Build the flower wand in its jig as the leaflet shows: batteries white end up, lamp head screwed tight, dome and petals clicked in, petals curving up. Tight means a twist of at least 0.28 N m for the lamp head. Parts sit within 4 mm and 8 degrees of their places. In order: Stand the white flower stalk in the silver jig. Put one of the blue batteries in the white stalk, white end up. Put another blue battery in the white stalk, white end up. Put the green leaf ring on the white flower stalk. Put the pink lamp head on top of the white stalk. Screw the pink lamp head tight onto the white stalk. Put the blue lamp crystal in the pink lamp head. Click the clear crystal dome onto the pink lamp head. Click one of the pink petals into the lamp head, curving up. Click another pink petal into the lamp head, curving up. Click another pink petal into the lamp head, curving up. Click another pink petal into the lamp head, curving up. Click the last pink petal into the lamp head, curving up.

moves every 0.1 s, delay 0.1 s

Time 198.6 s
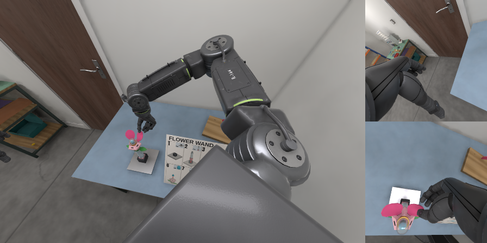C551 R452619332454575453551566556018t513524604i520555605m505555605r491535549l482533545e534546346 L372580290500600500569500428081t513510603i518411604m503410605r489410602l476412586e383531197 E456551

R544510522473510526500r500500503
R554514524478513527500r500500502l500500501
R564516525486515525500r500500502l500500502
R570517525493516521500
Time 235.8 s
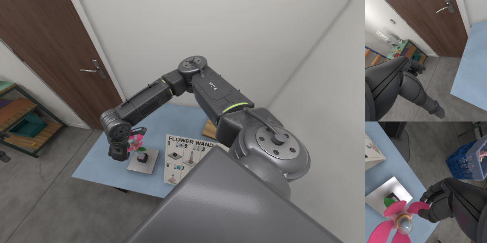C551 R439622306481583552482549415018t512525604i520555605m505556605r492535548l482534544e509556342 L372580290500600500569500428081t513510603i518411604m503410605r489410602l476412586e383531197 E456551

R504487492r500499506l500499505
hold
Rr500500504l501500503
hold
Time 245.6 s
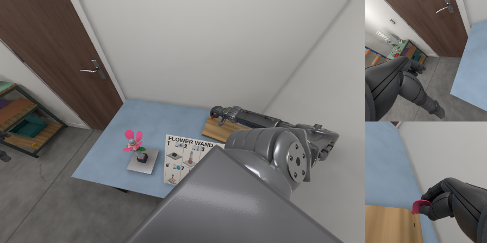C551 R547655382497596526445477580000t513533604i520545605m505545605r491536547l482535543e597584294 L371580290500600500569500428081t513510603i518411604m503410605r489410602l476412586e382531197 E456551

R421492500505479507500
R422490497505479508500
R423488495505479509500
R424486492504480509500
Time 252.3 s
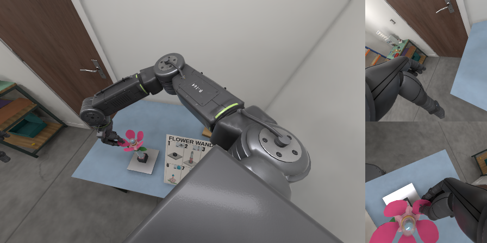C551 R429625318555583508418556485000t512533604i519545605m505545605r491536547l482535543e493552335 L372580290500600500569500428081t513510603i518411604m503410605r489410602l476412586e383531197 E456551

R510505501
R510506502
R510507502
R510507502
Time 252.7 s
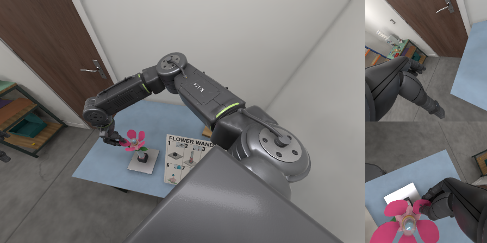C551 R431626318555583508418556485000t512533604i519545605m505545605r491536547l482535543e495552336 L372580290500600500569500428081t513510603i518411604m503410605r489410602l476412586e383531197 E456551

Rt506535478i496481490
R508506502
R504505501
R500503500
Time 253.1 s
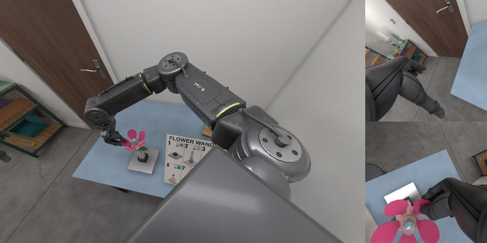C551 R431626318555583508418556485000t513533604i520545605m505545605r491536547l482535543e495552337 L372580290500600500569500428081t513510603i518411604m503410605r489410602l476412586e383531197 E456551

R497502499
R495500499
R495499499
R496498499
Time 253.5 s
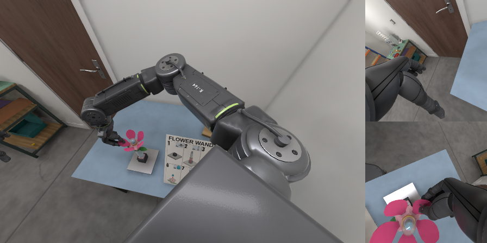C551 R429625318556583508419556485000t513533604i520545605m505545605r491536547l482535543e492552335 L372579290500600500569500428081t513510603i518411604m503410605r489410602l476412586e383531197 E456551

R498498499
R499497499
hold
hold
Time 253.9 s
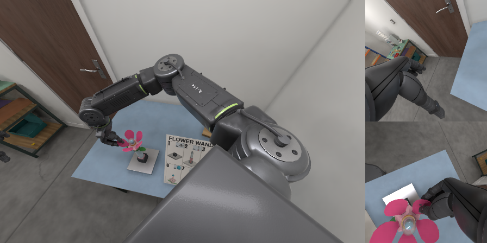C551 R428625317556583508419556485000t513534604i520545605m505545605r491536547l482535543e492552334 L372579290500600500569500428081t513510603i518411604m503410605r489410602l476412586e383531196 E456551

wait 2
R501500500
R502501500t504528485i496485493m498484491
Rt501510496i499495498m499494497
R502499499t500499500i499501500m500501500
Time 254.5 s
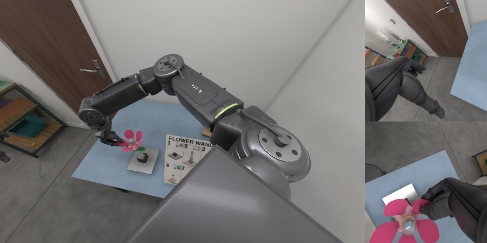C551 R428625318555583508419556485000t513533604i522545605m506545605r491536547l482535543e492552334 L372580290500600500569500428081t513510603i518411604m503410605r489410602l476412586e383531196 E456551

R501498499i499501500m500501500
R499495499t500499500i499502500m500502500
R494488498t500499499i499502499m500502499
R487477497t500498499i499502499m500502499e489488492
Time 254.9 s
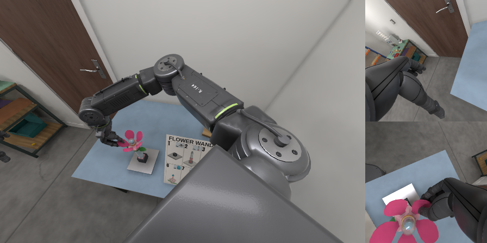C551 R428625317555583508419556485004t513531604i521548606m506548606r491536547l482535543e491552334 L372580290500600500569500428081t513510603i518411604m503410605r489410602l476412586e383531196 E456551

R478464496t500492500i500508500m500508500r500498502l500499502e481476485
R472455495t500487501i500513500m500513500r500499503l500498503e477471480
R471453494t500483501i500516500m500516500r500498505l501498505e476474478
R474459495t500484501i500516500m500516500r500500504l500500503e480477478
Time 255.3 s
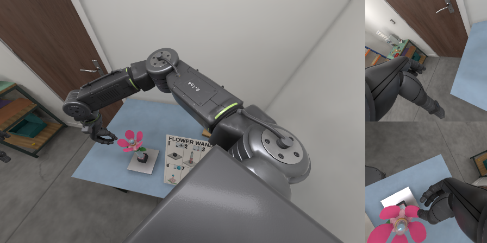C551 R421615317556583508419556485018t513524604i520555605m506555605r491535549l482534545e486546330 L372580290500600500569500428081t513510603i518411604m503410605r489410602l476412586e383531196 E456551

R484473497t500489500r500500502l500500503e486485484
R493486498r500500502
Rl501499502
Rr500500502l501500501
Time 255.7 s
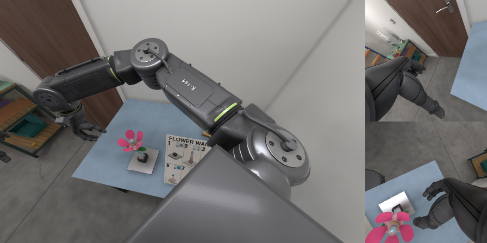C551 R414605315556583508419556485049t513509604i520570605m506570605r491535553l482533549e481539325 L372580290500600500569500428081t513510603i518411604m503410605r489410602l476412586e383531197 E456551

hold
Rr500500501
hold
hold
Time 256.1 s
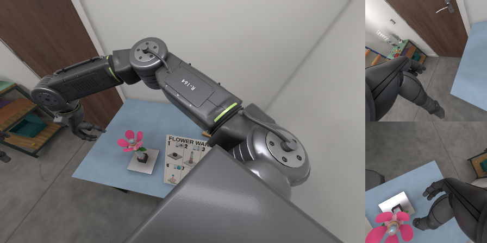C551 R414604315555583508419556485050t513508604i520571605m506571605r492534555l482533550e481539325 L372580290500600500569500428081t513510603i518411604m503410605r489410602l476412586e383531196 E456551

hold
hold
hold
hold
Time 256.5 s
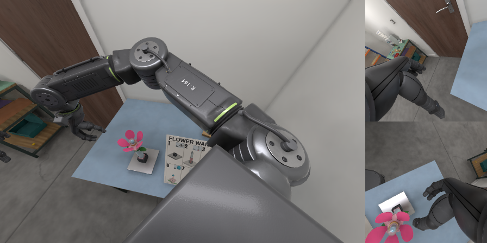C551 R414604315555583508419556485050t513508604i520571605m506571605r492534555l482533550e481539325 L372580290500600500569500428081t513510603i518411604m503410605r489410602l476412586e383531197 E456551

hold
hold
hold
hold
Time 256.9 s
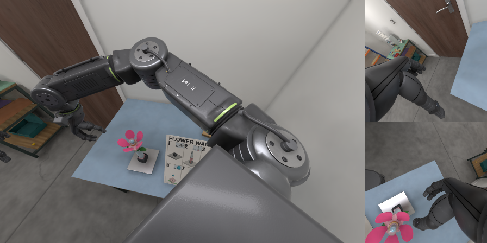C551 R414604315555583508419556485050t513508604i520571605m506571605r492534555l482533550e481539325 L372580290500600500569500428081t513510603i518411604m503410605r489410602l476412586e383531197 E456551

done
